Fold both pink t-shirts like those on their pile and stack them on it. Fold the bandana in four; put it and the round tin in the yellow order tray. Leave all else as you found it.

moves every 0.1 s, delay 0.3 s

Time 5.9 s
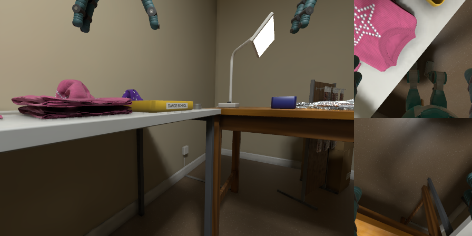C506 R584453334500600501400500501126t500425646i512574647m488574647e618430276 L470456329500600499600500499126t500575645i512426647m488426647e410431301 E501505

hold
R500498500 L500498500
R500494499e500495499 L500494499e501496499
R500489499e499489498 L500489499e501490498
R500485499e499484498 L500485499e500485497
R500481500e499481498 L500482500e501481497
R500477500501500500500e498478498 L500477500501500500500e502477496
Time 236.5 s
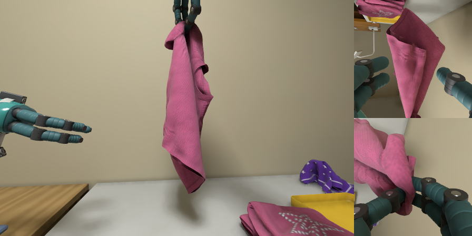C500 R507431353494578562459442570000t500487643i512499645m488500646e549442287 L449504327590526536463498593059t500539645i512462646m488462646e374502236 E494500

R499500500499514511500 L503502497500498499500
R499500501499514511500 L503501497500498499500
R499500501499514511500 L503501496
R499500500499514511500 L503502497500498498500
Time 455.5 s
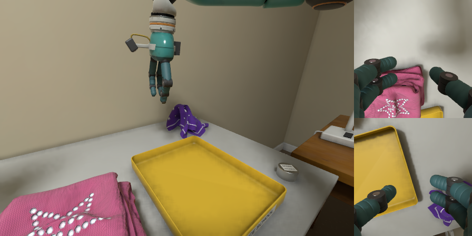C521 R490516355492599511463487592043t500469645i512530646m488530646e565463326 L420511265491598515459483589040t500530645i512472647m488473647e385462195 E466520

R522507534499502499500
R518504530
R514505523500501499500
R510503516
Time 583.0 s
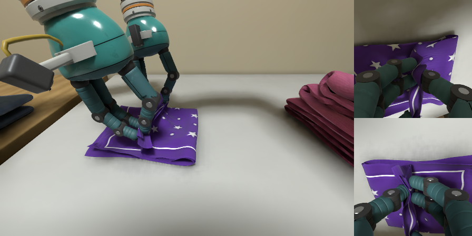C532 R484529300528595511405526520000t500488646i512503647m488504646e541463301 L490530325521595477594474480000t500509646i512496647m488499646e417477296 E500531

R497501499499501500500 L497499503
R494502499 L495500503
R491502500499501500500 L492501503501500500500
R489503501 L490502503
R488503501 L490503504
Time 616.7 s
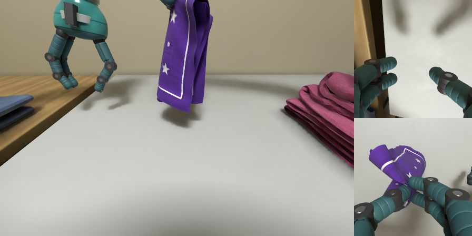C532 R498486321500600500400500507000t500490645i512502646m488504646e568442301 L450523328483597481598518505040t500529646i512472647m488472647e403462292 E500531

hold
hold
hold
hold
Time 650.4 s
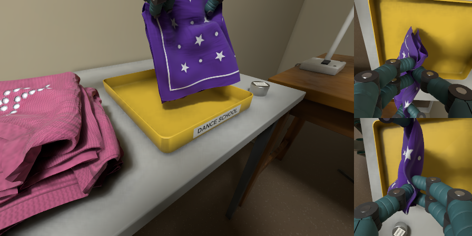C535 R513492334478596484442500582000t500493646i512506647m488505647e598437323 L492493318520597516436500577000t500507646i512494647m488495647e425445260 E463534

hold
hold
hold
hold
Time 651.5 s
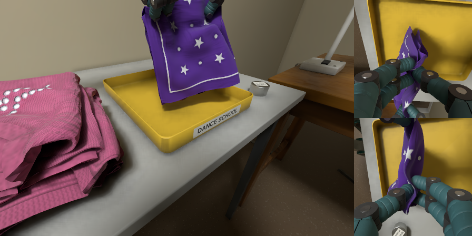C535 R513493334478596484442500582000t500493646i512506647m488505647e598437323 L492495318520597516436500577000t500507646i512494647m488495647e425446260 E463534

R496514506499501502500 L495514506499500501500
R494515508 L494515509
R493515510499501501500 L494515511499500501500
R492515512499502501500 L492514512499499502500
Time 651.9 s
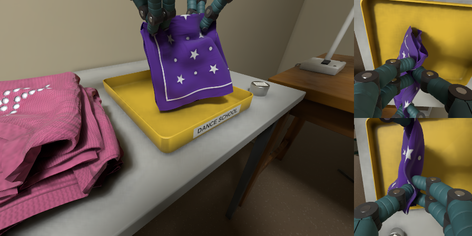C535 R512499336476596483442500582000t500493646i512506647m488505647e597439324 L491500319519597515436500577000t500507646i512494647m488495647e425448261 E463534

R493514512500502502500 L492514511
R493514511500502502500e493503505 L492515511500499501500
R493515511499502502500 L492515511499499501500
R492515511 L493515510
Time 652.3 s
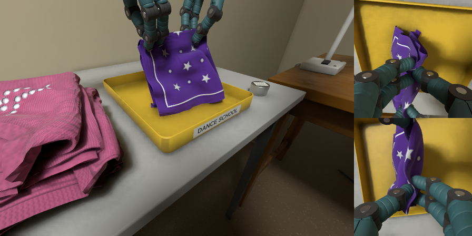C535 R508505340474595482444500583000t500493646i512506647m488505647e594442327 L487506324517598514436500577000t500507646i512494647m488495647e427451262 E463534

R494516510499501501500 L494516510499500502500
R494515510499501502500 L493515510499499502500
R494515510499502502500 L494515510499499502500
R493517509499502502500 L493516510
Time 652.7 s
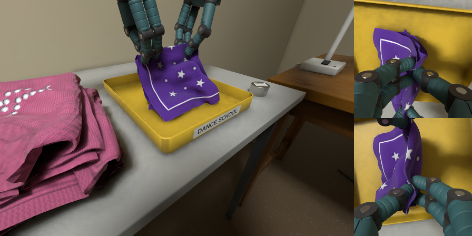C535 R505512345472594482446500584000t500493646i512506647m488505647e591444329 L484513328515598512435501576000t500507646i512494647m488495647e429455263 E463534

R494516509500502502500 L494516509499499501500
R494516509500502502500 L494517508499499501500
R495516509499502502500 L495517508499499501500
R495517507499502502500 L495517508499499501500
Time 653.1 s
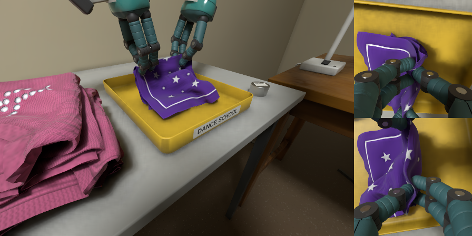C535 R502519349468593480448500585000t500493646i512506647m488505647e588448332 L481520333513599511434500575000t500507646i512494647m488495647e433458264 E463534

R496516506 L495515507500499502500
R496514506500501501500 L496514505
R497512504499501501500 L497512504500500501500
R498510503e496502502 L497510504
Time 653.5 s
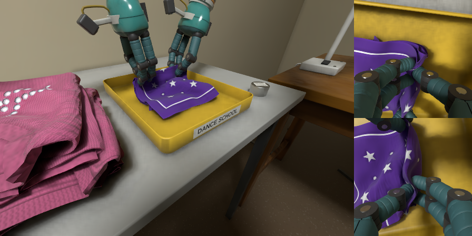C535 R500526353465592480450500587000t500493646i512506647m488505647e585452333 L479527336511599509433501574000t500507646i512494647m488495647e437462265 E463534

R498508502500500501500 L498508503
R498506502 L499507501
R500504502 L499503501
L500502500499500500500
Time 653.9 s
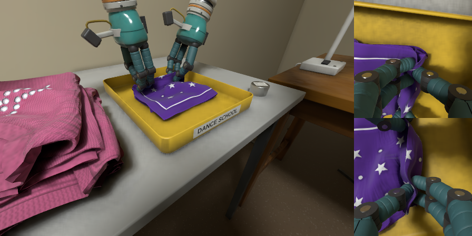C535 R498531354464591480451500587000t500493646i512506647m488505647e583454335 L477532338510599509433500574000t500507646i512494647m488495647e439465266 E463534

R500501500 L500501500
hold
hold
R500500500t500531480i500476487m500475486 Lt500469480
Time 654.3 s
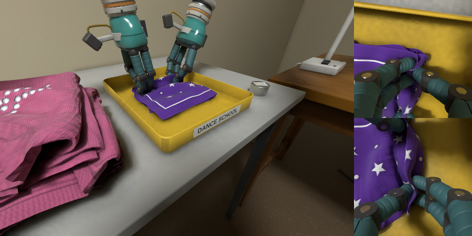C535 R498532355464591480451500587000t500493646i512506647m488505647e582455335 L477533338510599509433500574000t500507646i512494647m488495647e440466266 E463534

R500499501t500521486i500485491m500484490 L499499501t500479487i500516491m500515491
R499499501t500501496i500501497m500502497 Lt500498496i500499497m500498497
R499499502t500487499i500513499m500514499 L499499502t500513499i500487499m500487499
R499499502t500484500i500515500m500516500 L499499502t500515500i500485500m500485500
R498499501t500485501i500514501m500515501 L499498502t500515501i500485501m500485501
R498499502t500493501i500506501m500507501 L499499502t500507501i500493501m500493501
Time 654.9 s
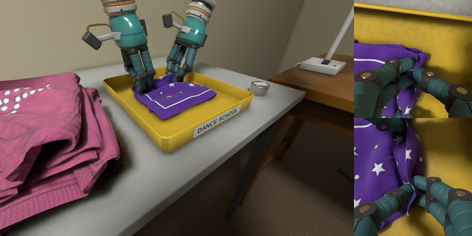C535 R498532355464591480451500587000t500493645i512507646m488506646e582455335 L477533338510599509433500574000t500507645i512494647m488494646e441466266 E463534

R498499503t500499500m500502500 L498499502t500501500i500498500m500498500
R497499503 L497499503i500501500
R497500504t500501500m500499500 L497499504t500499500m500501500
R497500504 L497500504
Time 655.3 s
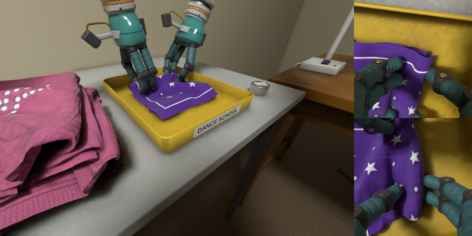C535 R497532356464591480451500587027t500477645i512521646m488521646e581455335 L477533339510599509433500574027t500522645i512479647m488479646e442466267 E463534

R497499504 L497500504
R497499504 L497499504
R497499504 L497499503
R497499503 L498499503
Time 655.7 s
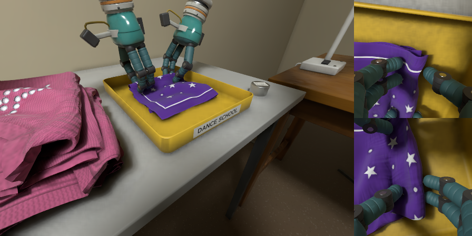C535 R496531357464591480451500587026t500478645i512521647m488521647e580456336 L475532341510599509433500574025t500522645i512479647m488479646e443466267 E463534

R498499502 L499499503
R499499502 L499499502
R499499502 L498499501
R498498502 L498498501
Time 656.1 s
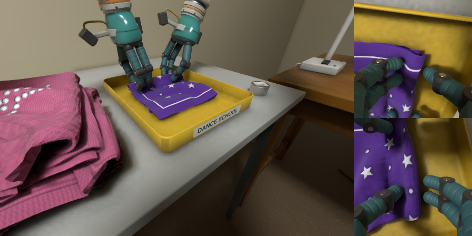C535 R495531359464591480451500587025t500478645i512521647m488521647e578456336 L474532342510599509433500574025t500522645i512479647m488479646e445466267 E463534

R498497502 L499498502
R499497501 L500498501
R500497500 L500497501
R500496500 L499495500
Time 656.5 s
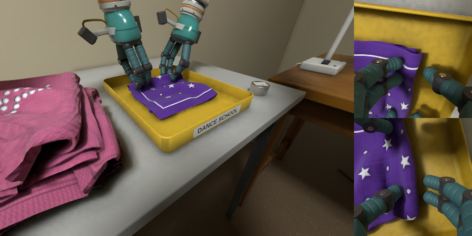C535 R494530360464591480451500587025t500478645i512521647m488521647e578456337 L473531343510599509433500574025t500522645i512479647m488479646e446465267 E463534

R500494500 L500494500
R501492500 L500492500
R501490499 L501490499
R501489498 L501488499
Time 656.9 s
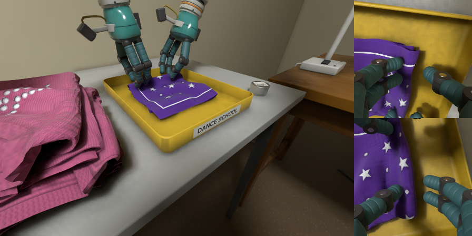C535 R494529360464591480451500587025t500478645i512521647m488521647e578456337 L473530344510599509433500574025t500522645i512480647m488479646e446464267 E463534

R501487498 L501487498
R501484499 L501485498
R501483498 L502483498
R502483497 L503482497
